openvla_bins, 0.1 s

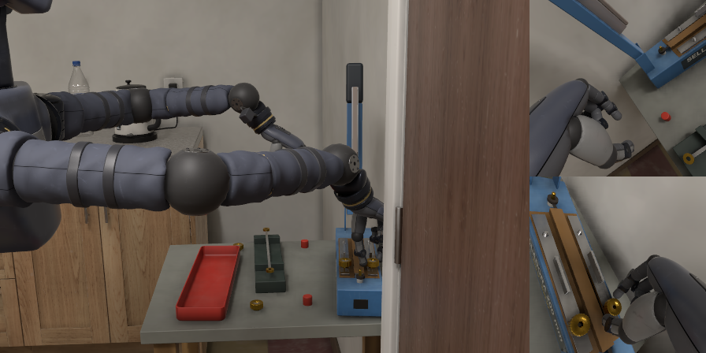R 204 154 1202, 0 97 22, 83 -12 54, 14, tips 16 26 124, 15 67 125, 7 45 63, -10 43 56, -22 42 51. L 59 9 1505, 3 97 24, -99 0 11, 19, tips 15 -23 125, 15 -70 126, 6 -43 74, -10 -41 66, -22 -39 59. Base. Camera 525, -2 -97 -24

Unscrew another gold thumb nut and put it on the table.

125 122 125 130 143 125 43 128 128 128 128 128 128 128 128 129 128 128 129 128 128 128 128 128 128 128 128 128 50 128 128 128 128 128 128 128 128 128 128 128 128 128 128 128 128 128 128
